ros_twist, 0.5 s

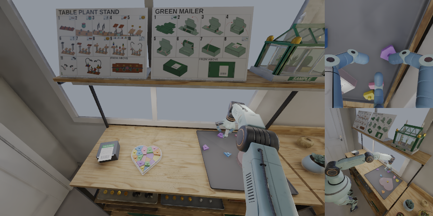R 658 -227 67, -1 0 -100, 94 -33 -1, 40, tips 0 -29 133, 24 14 133, -24 14 133. Base. Camera 57 215 722, 81 5 -58, 6 -100 0

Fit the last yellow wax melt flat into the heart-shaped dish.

twist: {linear: {x: 0.005, y: -0.023, z: -0.011}, angular: {x: 0.00, y: 0.00, z: 0.02}}
gripper: {position: 0.040}
thumb: {thumb_x: 0.000, thumb_y: 0.000, thumb_z: 0.000}
index: {index_x: 0.000, index_y: 0.000, index_z: 0.000}
middle: {middle_x: 0.000, middle_y: 0.000, middle_z: 0.000}
cmd_vel: {linear: {x: 0.000, y: 0.000}, angular: {z: 0.000}}
